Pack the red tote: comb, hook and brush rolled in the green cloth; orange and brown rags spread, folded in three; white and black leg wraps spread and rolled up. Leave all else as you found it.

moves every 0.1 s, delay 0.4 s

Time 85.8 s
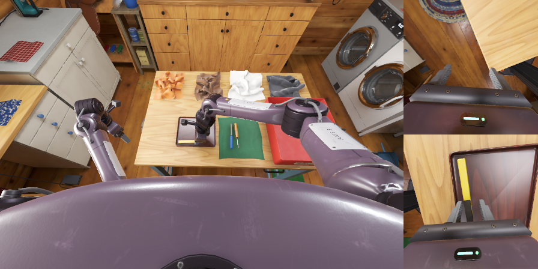C564 R491682334479598500502500600040e567584304 L399660330500600500584499446092e441623252 E500563

hold
hold
R501500498500500500497
hold
R501499499
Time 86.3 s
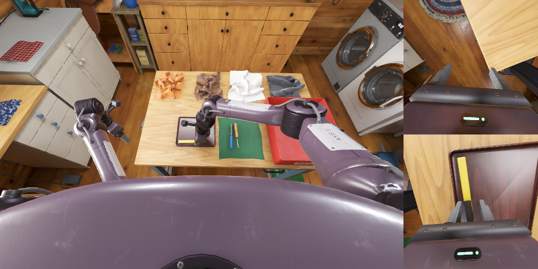C564 R491683334479598500502500600040e566585304 L399660330500600500584499446092e441623252 E500563

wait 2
R501499499500500500497
hold
R500499499500500500497
hold
R501499499500500500497
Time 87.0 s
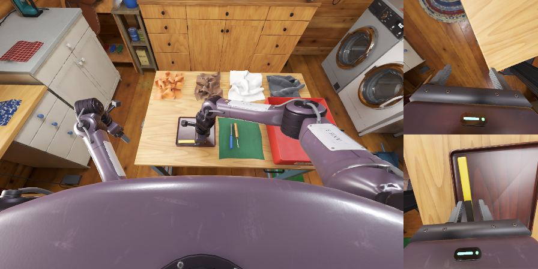C564 R491683334479598500502500600034e566585304 L399660330500600500584499446092e441623252 E500563

hold
R501500499500500501497
hold
R501499499500500500497
hold
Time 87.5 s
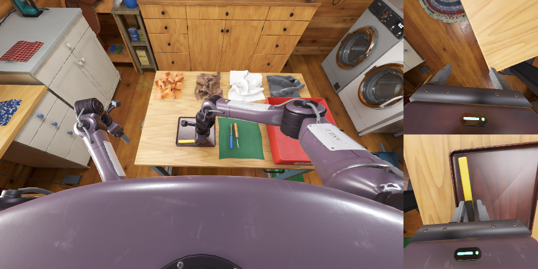C564 R491683334480598500502500600028e566585304 L399660330500600500584499446092e441623252 E500563

R500499499501500500497
hold
R501500499500500500497
hold
hold
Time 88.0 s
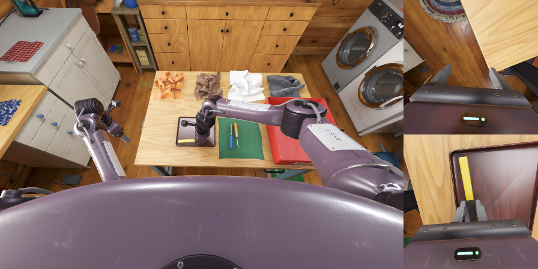C564 R491683334479598500502500600019e566585304 L399660330500600500584499446092e441623252 E500563

hold
hold
R502494499
R503489499
R503486500
R503487500
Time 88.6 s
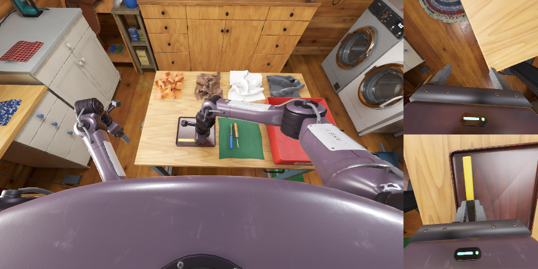C564 R491683334479598500502500600018e566585304 L399660330500600500584499446092e441623252 E500563

R504490499500501500500
R505494499500503500500e504495502
R507495499500506500500
R509493499500508500500
R513492500500509500500
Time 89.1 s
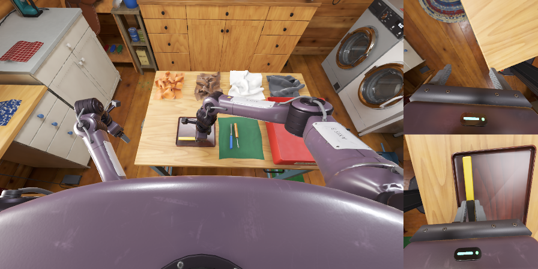C564 R492678334479598501503500600018e569583304 L399660330500600500584499446092e441623252 E500563

R516493500500511500500
R519493499500513500500
R521493499500515500500
R522494499500515500500
R522494500500515501500
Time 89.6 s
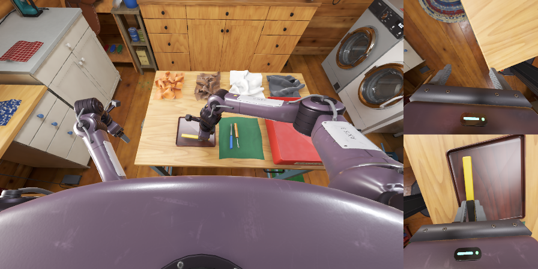C564 R498674335480598504519500598018e576581303 L399659330500600500584499446092e441623252 E500563

R522495500500516500500
R522496500500516500500
R523496499500515500500
R523497499500515500500
R523498500500515500500
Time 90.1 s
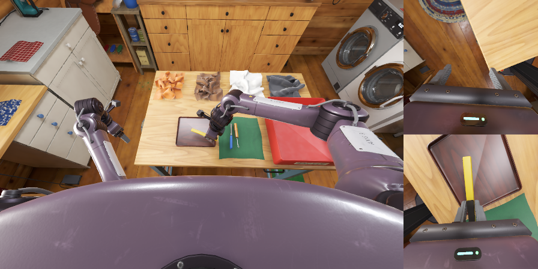C564 R509671335482598510547500588018e587581298 L399659330500600500584499446092e441623252 E500563

R523499499500515500500
R523498500500516500500e513496492
R522499500500515500500e512495493
R523500500500515500500
R523500499500515500500
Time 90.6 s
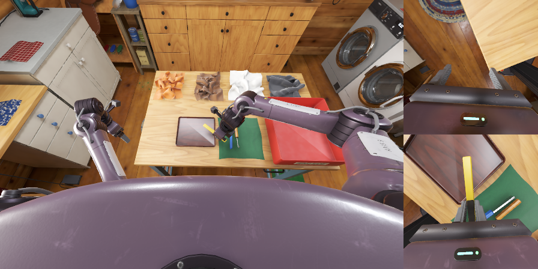C564 R522670335485598515570500571018e596581292 L399659330500600500584499446092e441623252 E500563

R523500499500516500500
R523502499500516500500
R523503499500515500500
R523503499500515500500
R522504499500515500500
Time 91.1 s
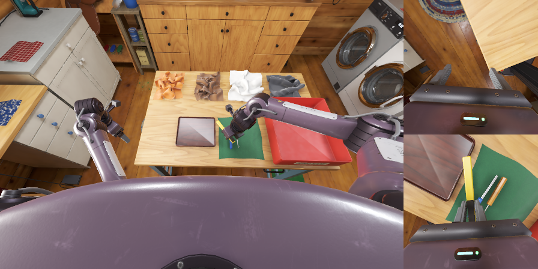C564 R535670335490598518588500547018e603579286 L399659330500600500584499446092e441623253 E500563

R521505500500515500500
R519506499500514499500
R516507499500512499500
R512507499501510500500
R509507499501508500500
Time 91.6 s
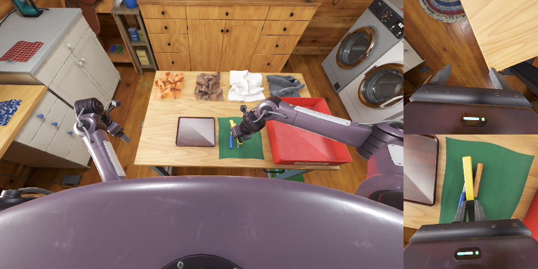C563 R547673335496598520598501519018e608579281 L399659330500600500584499446092e441623253 E500563

R506505499500506500500
R504504499500504500500
R501506499500502500500
R500508499
R500509499
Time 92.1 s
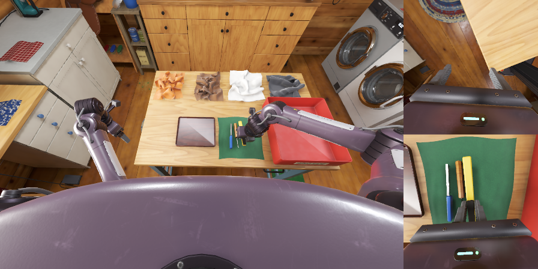C563 R553677335500598521600500501018e609580278 L399659330500600500584499446092e440623253 E500563

R500509499e497501503
R500509499
R500507500
R499505498
hold
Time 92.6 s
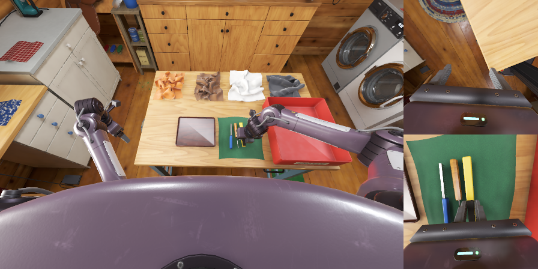C563 R554681335500598520600500499018e608581279 L399659330500600500584499446092e441623253 E500563

hold
hold
hold
hold
hold
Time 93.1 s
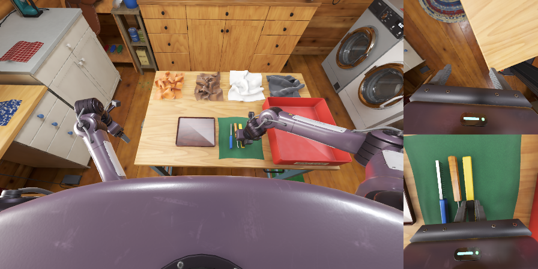C563 R554684335500598521600500499018e607582279 L399659330500600500584499446092e441623253 E500563

R499499500
hold
hold
R500499499
R500499499500500500506
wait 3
R500498499500500500503
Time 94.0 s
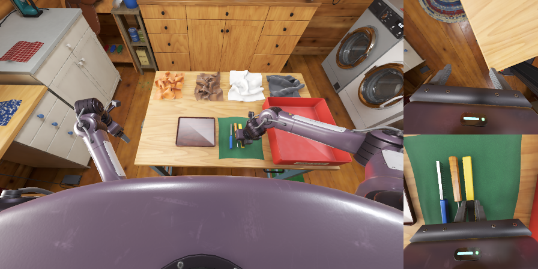C563 R553684335500598521600500499018e607582279 L399659330500600500584499446092e441623253 E500563

R500493498
R500487498
R500484499
R499485500500500500521
R496490502497500500500
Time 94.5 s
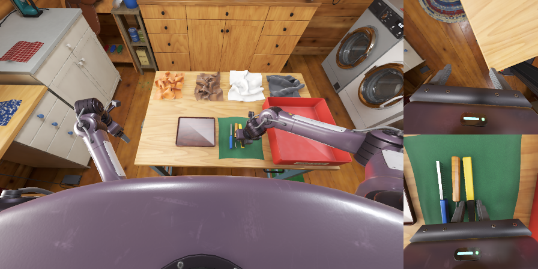C564 R553683335500598520600500499027e608582279 L399659330500600500584499446092e441623253 E500563

R494496505494500500526
R492498507494500500500
R491499507493500500524
R492499506493500500500
R492498506493500500523
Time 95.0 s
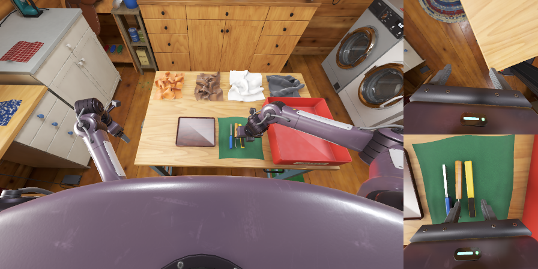C563 R552677336500598518600500499055e606581282 L399659330500600500584500446092e440623253 E500563

R492498506493500500500
R492498506494500500500
R495498504
hold
hold
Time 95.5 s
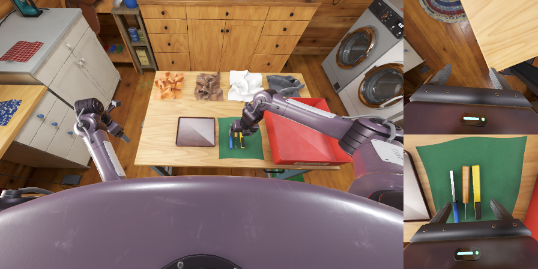C564 R548676340500600504600500499105e598582290 L399659330500600500584499446092e441623252 E500563

hold
R500504497500500500497
R500509495500500500496
R500512495
R501512495
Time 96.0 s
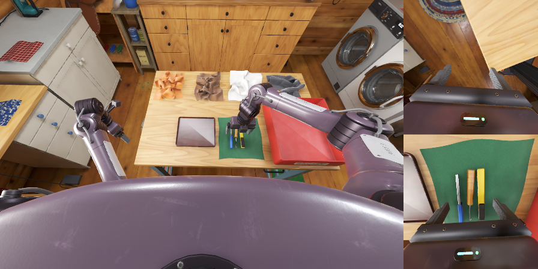C564 R546676342500600500600500499105e595582292 L399659330500600500584499446092e441623252 E500563

R501511494500500500497
R501509495
R501506496500500500497
hold
R501499499500500500497
